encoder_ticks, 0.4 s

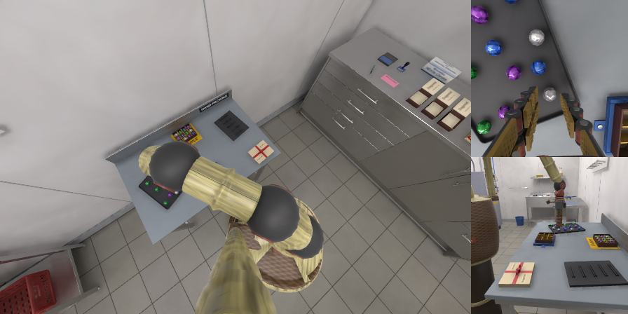R joints -79 37 36 76 0 31 29, 146 601 56, -1 -1 -100, 76 -65 0, 34. Torso joints 414. Base. Camera 28 216 998, 35 8 -93, 24 -97 1
1149,2470,2452,2918,2053,2406,2380,34,414,0,0,2048

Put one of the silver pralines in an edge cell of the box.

1151,2481,2452,2909,2054,2401,2376,34,414,0,0,2048
